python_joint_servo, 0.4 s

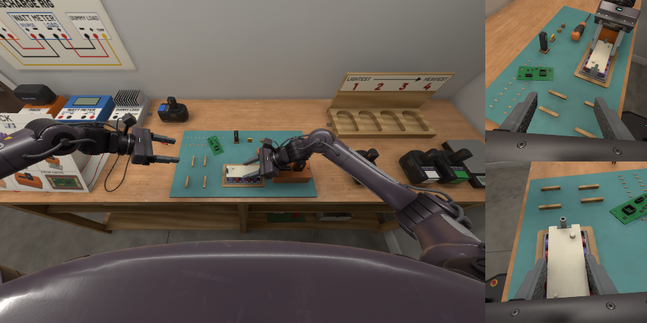R joints 34 39 -51 93 -59 5 -152, 453 -16 938, 0 79 -61, 100 0 0, 49. L joints 75 83 -94 109 -33 28 -128, 472 233 1041, 27 -74 -61, -94 -34 0, 73. Torso joints 832. Base. Head 0 58. Camera 124 1 1529, 53 0 -85, 0 -100 0
right.servo_j([0.592, 0.688, -0.891, 1.616, -1.026, 0.086, -2.657])
right.gripper.move(0.049)
left.servo_j([1.301, 1.455, -1.637, 1.911, -0.579, 0.484, -2.229])
left.gripper.move(0.073)
torso.move(0.832)
base.move(0.000, 0.000, 0.000)
head.move(-0.003, 1.012)

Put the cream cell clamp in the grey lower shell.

right.servo_j([0.585, 0.683, -0.902, 1.594, -1.013, 0.090, -2.679])
right.gripper.move(0.044)
head.move(-0.006, 1.011)
